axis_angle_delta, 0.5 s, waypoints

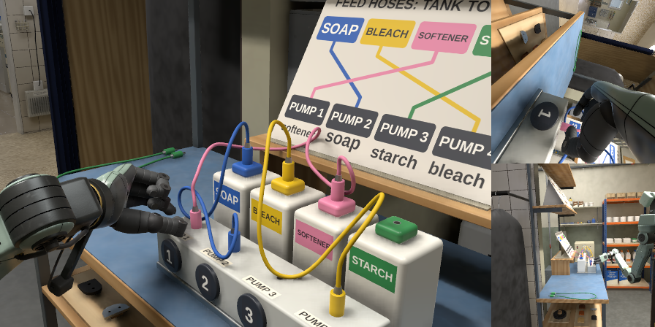R 564 211 104, 66 65 -38, -68 73 7, 14, tips 22 33 129, 23 79 131, 8 53 90, -14 48 80. Base. Camera 904 -453 443, -31 89 -32, 94 33 0

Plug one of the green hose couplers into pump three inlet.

position: -6.5 5.6 1.7; rotation: -0.50 0.71 0.49 2.3; gripper: 1.4; thumb: 0.0 0.0 0.0; index: 0.0 0.0 0.0; middle: 0.0 0.0 0.0; ring: 0.0 0.0 0.0
base: 0.0 0.0 0.0
